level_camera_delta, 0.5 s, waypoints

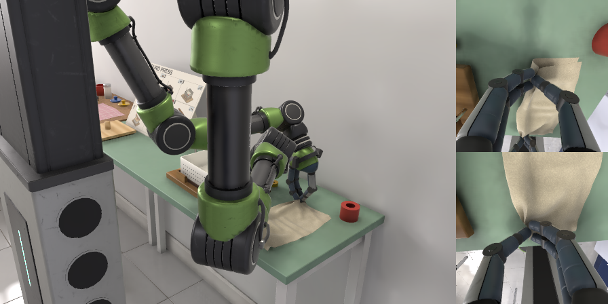R 69 587 948, 1 100 1, 64 0 -77, 0, tips 0 -9 145, 12 4 147, -12 5 147. L 219 588 1072, 0 100 1, 65 0 -76, 0, tips 0 8 146, 12 -4 147, -12 -4 148. Base. Camera 631, 0 39 92, 100 -1 0

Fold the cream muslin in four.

R505471498500495500538t500479501i500524500m500525500 L500470501500505500537t500522500i500476500m500474500 B500500500
